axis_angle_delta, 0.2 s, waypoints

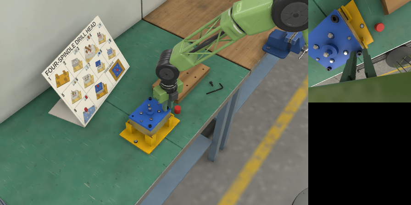R 916 167 111, 0 0 -100, -50 -86 0, 18. Base. Camera 586 1025 1202, 27 -60 -75, -91 -42 0

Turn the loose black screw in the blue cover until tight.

rotation: 0.00 0.00 1.00 19.5
base: 0.0 0.0 0.0
